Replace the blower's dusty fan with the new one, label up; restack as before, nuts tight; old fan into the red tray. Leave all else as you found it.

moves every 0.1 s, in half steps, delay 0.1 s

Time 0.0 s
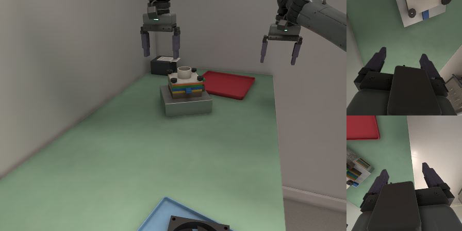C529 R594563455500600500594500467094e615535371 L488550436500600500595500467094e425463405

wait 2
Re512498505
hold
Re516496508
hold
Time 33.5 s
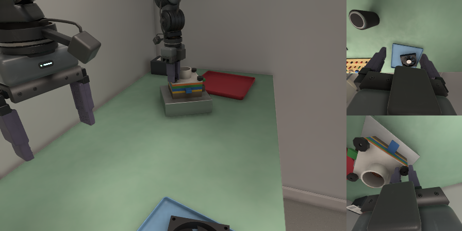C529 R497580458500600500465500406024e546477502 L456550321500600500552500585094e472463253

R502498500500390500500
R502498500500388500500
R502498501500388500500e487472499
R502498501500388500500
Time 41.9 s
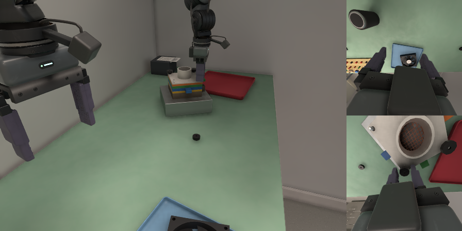C529 R524580463500600500521500598036e572480510 L456550321500600500552500585094e472463253

R500500500498500500464
hold
hold
hold
hold
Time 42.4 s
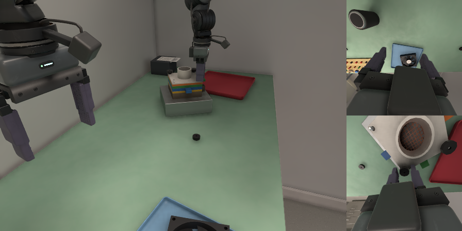C529 R524581463499600499521501598024e572480510 L456550320500600500552500585094e472463253

hold
R500502500
R500504500
R500506500500474500500
R500506500500430500500e487492499
R500506500500400500500
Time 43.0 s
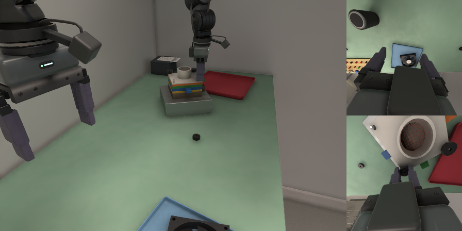C529 R524581463500600499506501600024e571479510 L456550321500600500552500585094e472463253

R500506500500390500500
R500506500500388500500e488488501
R500506500500388500500
R500506500500388502500
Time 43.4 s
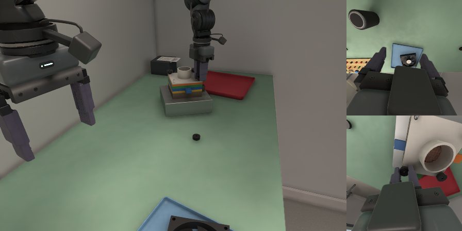C529 R524580463500600499423501564024e569476510 L456550321500600500552500585094e472463253

R500504500500390502500
R500504500500390502500e488484501
R500502500500388502500
R500500500500388502500
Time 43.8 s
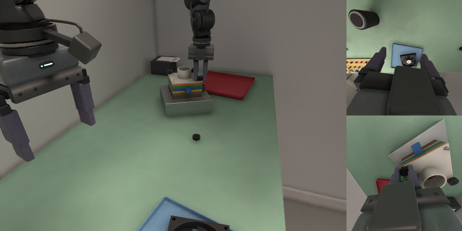C529 R524580463501600500401500486024e566473510 L456550321500600500552500585094e472463253

R500500500500388502500
R500498500499390502500
R500498500499390502500e492482500
R500498500499390502500
